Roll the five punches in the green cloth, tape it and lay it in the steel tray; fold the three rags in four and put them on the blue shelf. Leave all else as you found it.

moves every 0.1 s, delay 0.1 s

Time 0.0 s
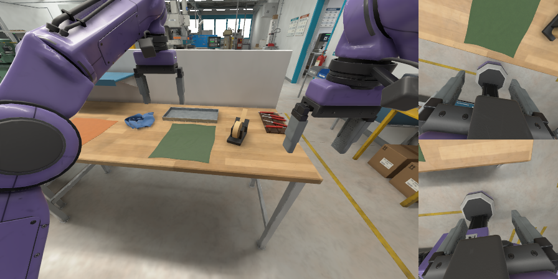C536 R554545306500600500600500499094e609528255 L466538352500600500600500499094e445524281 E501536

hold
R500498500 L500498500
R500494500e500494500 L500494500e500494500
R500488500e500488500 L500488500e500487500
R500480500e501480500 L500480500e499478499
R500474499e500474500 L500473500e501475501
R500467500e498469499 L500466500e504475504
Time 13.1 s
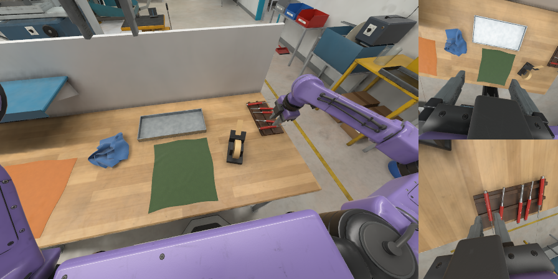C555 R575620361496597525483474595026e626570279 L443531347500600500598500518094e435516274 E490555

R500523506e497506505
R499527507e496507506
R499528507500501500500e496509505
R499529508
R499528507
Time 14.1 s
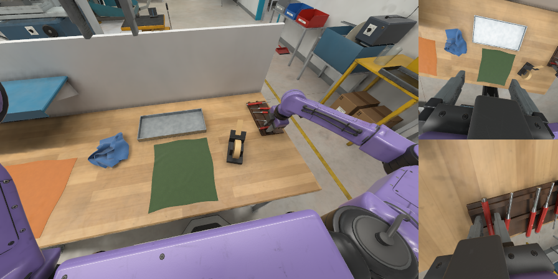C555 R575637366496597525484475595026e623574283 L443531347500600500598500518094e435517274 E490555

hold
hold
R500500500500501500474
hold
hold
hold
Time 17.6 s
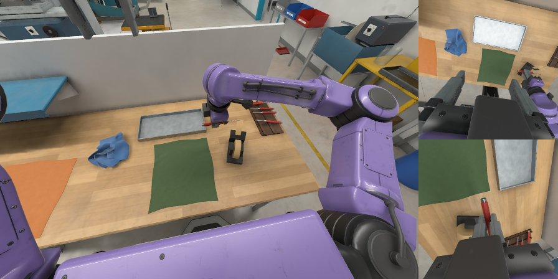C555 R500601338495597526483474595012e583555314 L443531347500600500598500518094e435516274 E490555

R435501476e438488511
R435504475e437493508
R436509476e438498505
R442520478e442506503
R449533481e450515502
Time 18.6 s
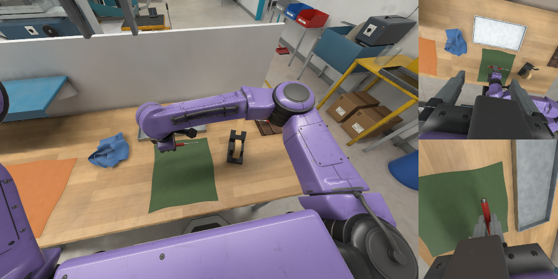C555 R463624324495597526483474595012e549563319 L443531347500600500598500518094e436517274 E490555

R500544500e499527502
R501531500
R501522500
R501513500
hold
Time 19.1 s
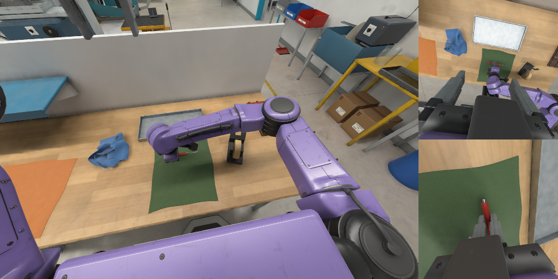C555 R463637324495596526483474595012e548571319 L443531347500600500598500518094e435516274 E490555

hold
hold
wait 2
R500501500
R500502501
R500503501
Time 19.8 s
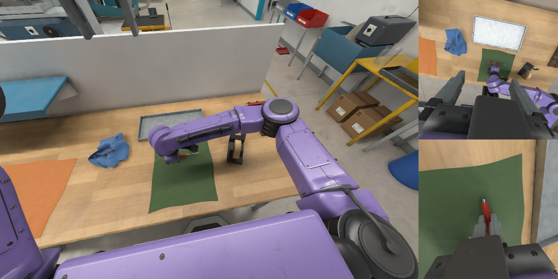C555 R463638324495596526483474595012e548571319 L443531347500600500598500518094e435516274 E490555

R500504501
R500504500500500499500
R500504500
R500504500
R500504500
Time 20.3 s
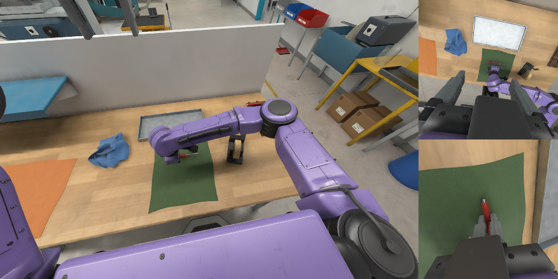C555 R463640324495597526483474595012e547572319 L443531347500600500598500518094e435516274 E490555

R500504500
R500504500
R500504500
R500500500
hold
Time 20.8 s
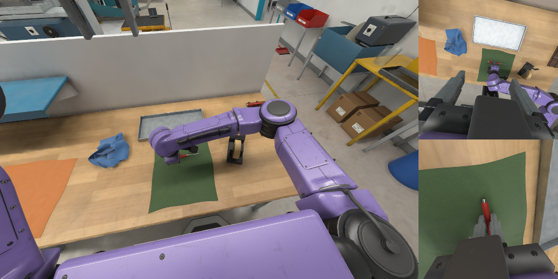C555 R463641325495596526483474595012e547572319 L443531347500600500598500518094e435516274 E490555

hold
hold
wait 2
R500499500500500500510
R500499500500500500508
hold
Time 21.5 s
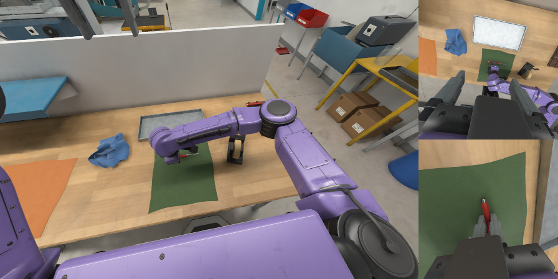C555 R463640325495596526483474595021e547572319 L443531347500600500598500518094e435516274 E490555

hold
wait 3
R501492498500500500504
R501483496
R501467495e503481500
R501452496e503474499
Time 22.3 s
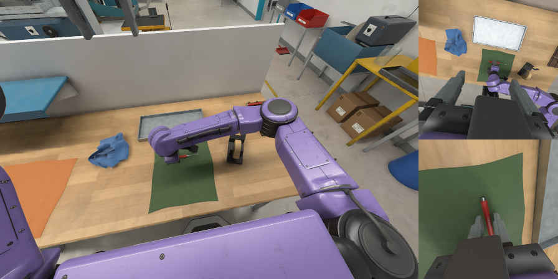C555 R463638324495597526483474595024e548569319 L443531347500600500598500518094e435516274 E490555

R501439499e504468498
R502432502e504462496
R510430506e513462496
R522434510e525465496
R539448516500501501500e542475497
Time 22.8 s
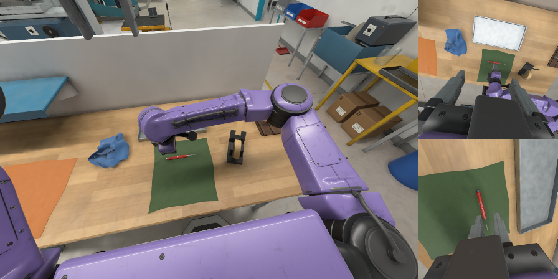C555 R465614324495596526483474595024e552556318 L443531347500600500598500518094e435516274 E490555

R554464520499502502500e557486497
R565481523499503502500e567498496
R570492524499503502500e571507493
R572498524499503502500e572512488
R573501523500503502500e570516483
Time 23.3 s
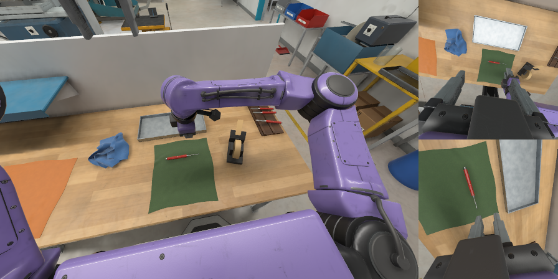C555 R486602332493596526486474595024e576554316 L443531347500600500598500518094e435516274 E490555

R573502523e570515477
R574502524500503501500e565517473
R574502524499503501500e562516468
R574502524499503502500e558517464
R574502524499503502500e553515461
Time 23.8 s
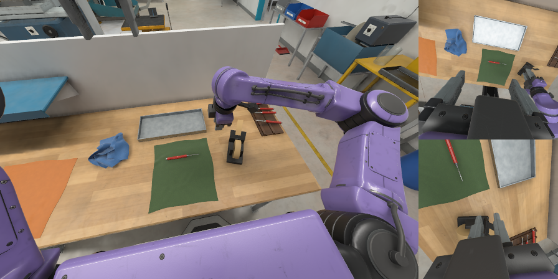C555 R514602342491596526490474596024e602560306 L443531347500600500598500518094e435516274 E490555

R573502524500503502500e547516460
R573502523500503502500e541515460
R573502523500503501500
R573501524499503501500
R573501524499503502500
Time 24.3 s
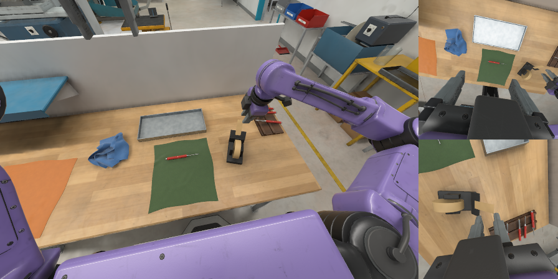C555 R545603352489596525495474596024e618566290 L443531347500600500598500518094e435516274 E490555

R573501524499503502500
R573501523500503502500
R573502523500503502500
R571504524500503502500
R565515525500503502500
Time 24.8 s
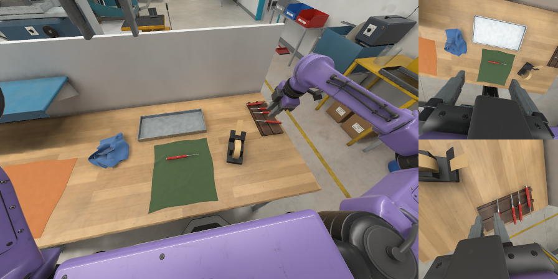C555 R573604362486596525499475597024e625568279 L443531347500600500598500518094e435516274 E490555

R556528526
R538544525
R520556524
R504562521501501500500e494512513
R495564519e492514516 Le500501500
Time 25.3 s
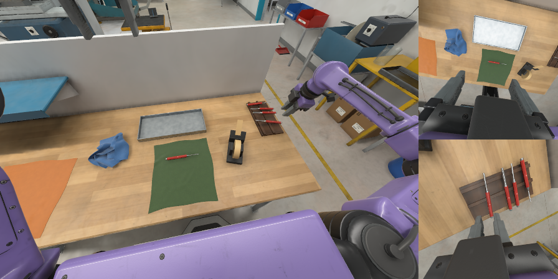C555 R587619371485596525501475597024e625570279 L443531347500600500598500518094e435516274 E490555

R492556515
R492545511
R494532508
R495522505
R496513503
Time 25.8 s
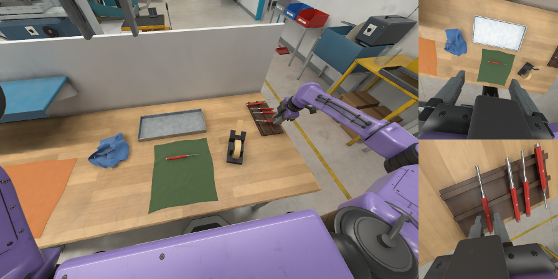C555 R586636376485596525502475597024e623574284 L443531347500600500598500518094e435516274 E490555

hold
hold
hold
hold
R498501500500500500476
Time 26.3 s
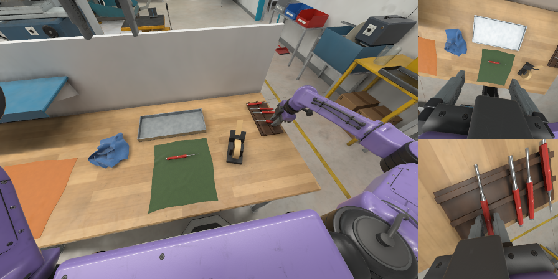C555 R585638377485596526502474597023e622574285 L443531347500600500598500518094e435516274 E490555

hold
hold
hold
R500500500
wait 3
R500492500
R500483500
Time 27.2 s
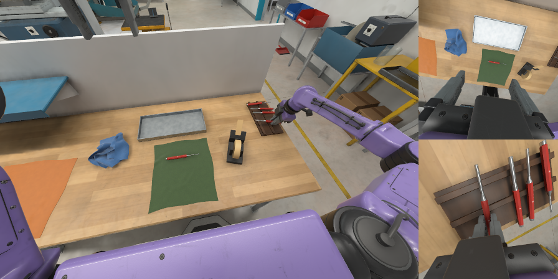C555 R585638376485596526502474597012e622574284 L443531347500600500598500518094e435516274 E490555

R500467500500498498500
R500453500500496497500
R500441500500493494500
R499435500500491492500
R493433497501489490500e495488509
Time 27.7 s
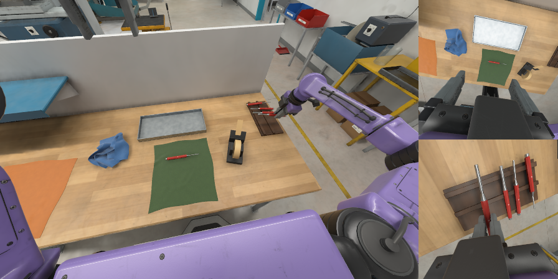C555 R585621376489596525495474596012e622570285 L443531347500600500598500518094e435516274 E490555

R484436492501489490500
R470448485501492492500
R456462478500495495500
R445477473
R439488471
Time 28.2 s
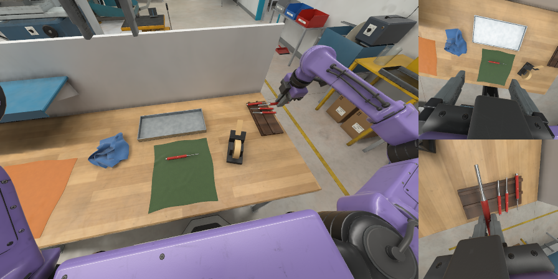C555 R573602371495597525483474595012e620566288 L443531347500600500598500518094e435516274 E490555

R437496469e490497514
R436499469e488496516
R435500468e486496518
R436499468
R436499468
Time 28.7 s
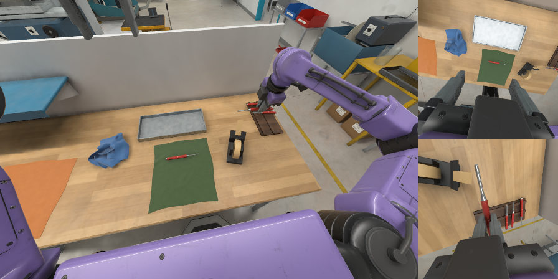C555 R546601358496597525482474595012e616564294 L443531347500600500598500518094e435516274 E490555

R436499469
R436500469e472488526
R436500468e468488527
R436500468e463488528
R436499468e459486527
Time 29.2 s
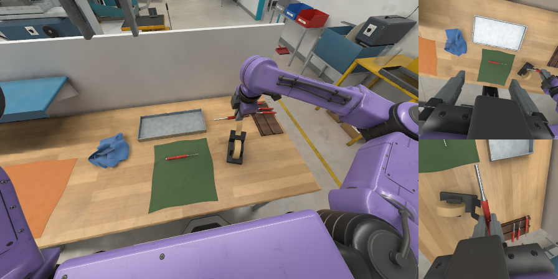C555 R524601347496597525482475595012e604559304 L443531347500600500598500518094e435516274 E490555

R436499469e455485526
R436499469e451484524
R436500468e449483521
R436501468e445485519
R437505469e442488516
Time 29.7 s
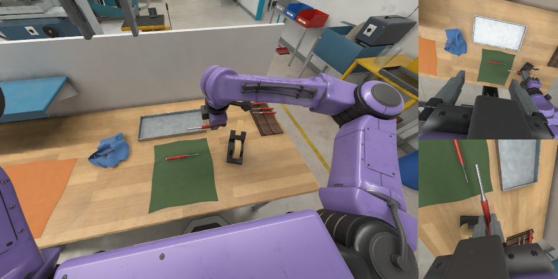C555 R497601333496597525482475595012e585553313 L443531347500600500598500518094e435516274 E490555

R439510470e442492513
R444522472e445501511
R451535476e452512510
R466550483e464523509
R479560489e477531508
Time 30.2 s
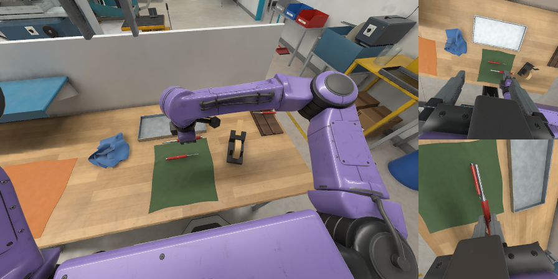C555 R478610324496597525482475595012e564553318 L443531347500600500598500518094e435516274 E490555

R491566495e488536507
R497566498e495539506
R500557499e497534504
R501546499e498527502
R501532500e499519501
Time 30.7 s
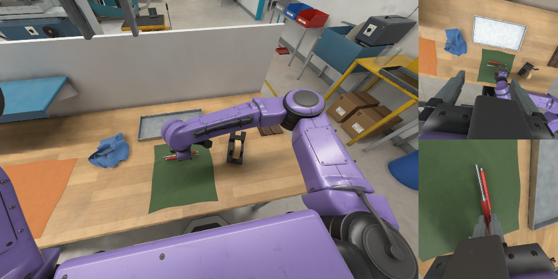C555 R476634323496597525482475595012e560566320 L443531347500600500598500518094e435516274 E490555

R501522500
R501513500
hold
hold
hold
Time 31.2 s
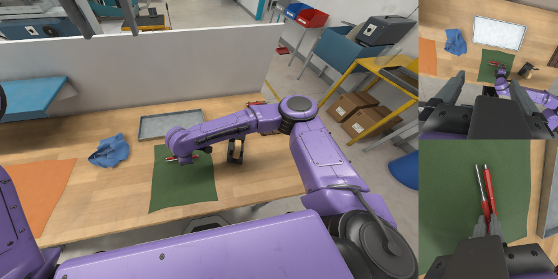C555 R476639323495597525482475595012e560569320 L443531347500600500598500518094e435516274 E490555

hold
R500500500500500500510
R500500500500500500507
hold
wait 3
R501492498500500500505
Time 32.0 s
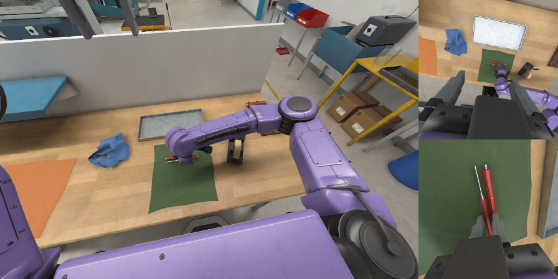C555 R476639323495597525482475595019e560569320 L443531347500600500598500518094e435516274 E490555

R501483496
R501467495e503481499
R500454496e504474498
R500442499e503467496
R501434502e505462494
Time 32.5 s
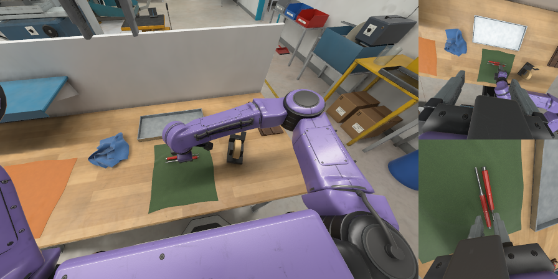C555 R476624322495597525482475595024e561562320 L443531347500600500598500518094e435516274 E490555

R509432508e514464493
R520436514500500500500e524470492
R535449522500500501500e539480491
R548464528500501502500e552493490
R558480533e560505488
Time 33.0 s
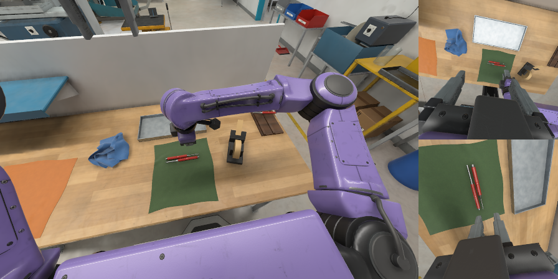C555 R485604327494597525483474595024e572552317 L443531347500600500598500518094e435516274 E490555

R563491534499501502500e563513485
R565498535e562518482
R565500535500501502500e559519478
R566502535500500502500e554519475
R566502535500501502500e551518472
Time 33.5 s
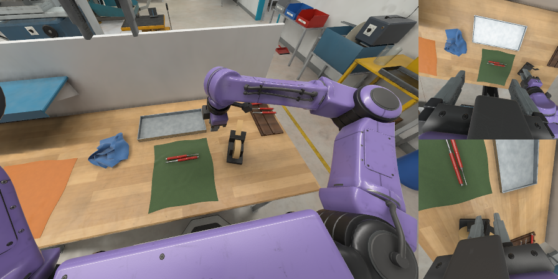C555 R511602342491596525484474595024e595558310 L443531347500600500598500518094e435516274 E490555

R566501535500501502500e546518471
R566501535
R565501535500501502500
R565501535
R565501535500500502500
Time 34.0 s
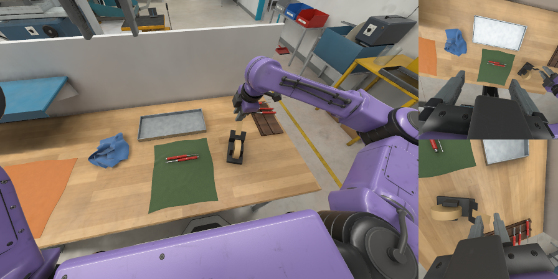C555 R534603355488596524486474596024e611564299 L443531347500600500598500518094e435516274 E490555

R565501535500500502500
R565501535500501502500e517510481
R565501535500501502500
R565501535500501502500
R566501535500501502500
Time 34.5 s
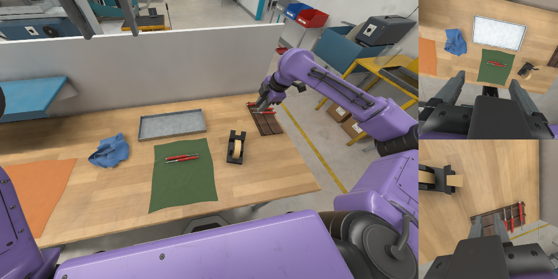C555 R562603370485596524487474596024e618567291 L443531347500600500598500518094e435516274 E490555

R565502535500501502500
R563505535500501502500
R555517535
R545530534
R527545531501500501500e492514512
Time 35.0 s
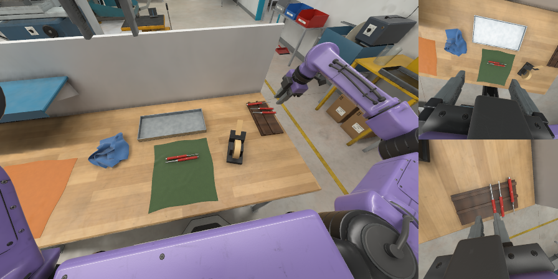C555 R584608384482596523489475596024e618568291 L443531347500600500598500518094e435516274 E490555

R511556526e489518512
R498562521e488520515
R492562517e488518514
R491553513e489517511
R491542510
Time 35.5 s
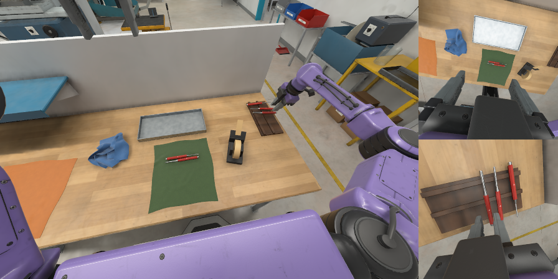C555 R584629391482595523489474596024e614575296 L443531347500600500598500518094e435516274 E490555

R493530508
R494521505
R496513503
hold
hold
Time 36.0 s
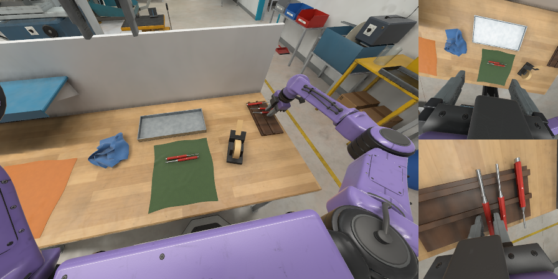C555 R582637393482595524489474596024e611577299 L443531347500600500598500518094e435516274 E490555

hold
hold
R500500500500500500476
hold
hold
hold
